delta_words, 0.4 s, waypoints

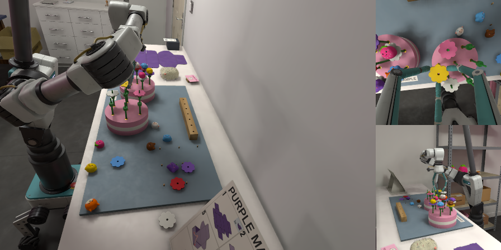R -238 466 862, -1 100 0, -45 0 -89, 50, tips 0 -31 199, 27 16 200, -27 16 200. Base. Camera 652, 7 62 78, 99 -11 0

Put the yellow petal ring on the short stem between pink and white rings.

R left 2 down 14 close 3t500501500i498498500m501499499 B500500500
